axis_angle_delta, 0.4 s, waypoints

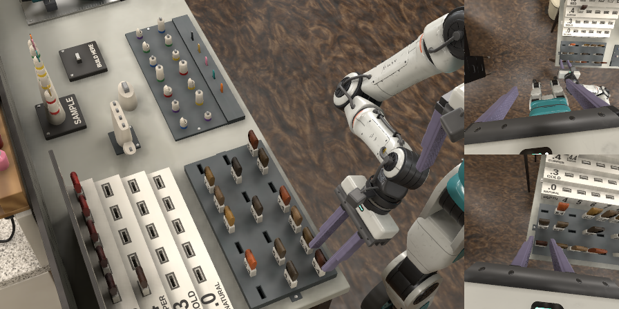R 389 -169 865, 49 -9 -87, -18 -98 0, 43. L 372 13 1297, 0 0 -100, 0 -100 0, 128. Camera 869 206 1991, -33 -48 -81, -83 56 1

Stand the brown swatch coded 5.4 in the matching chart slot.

right position: 0.0 0.0 -4.3; rotation: -0.31 -0.95 -0.02 0.1; gripper: 0.3
left position: 0.0 0.0 0.0
